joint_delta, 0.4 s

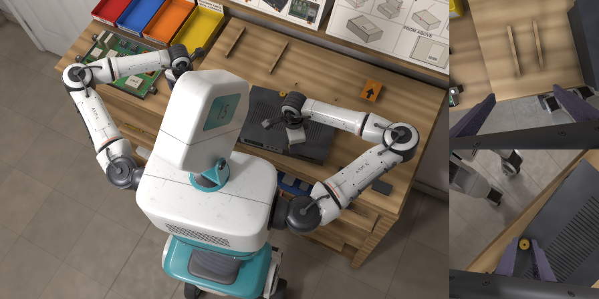R joints 100 43 -102 123 -87 82 -36, 365 -152 86, 0 0 -100, 91 42 0, 27. L joints 109 48 -112 107 -80 79 41, 444 224 105, 0 0 -100, -26 -97 0, 128. Torso joints 375. Base. Camera -311 -257 1448, 40 21 -89, 28 -95 -10

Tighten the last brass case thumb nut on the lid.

R491501506501493502001500 L499500499500498498500499 T502 B500500500
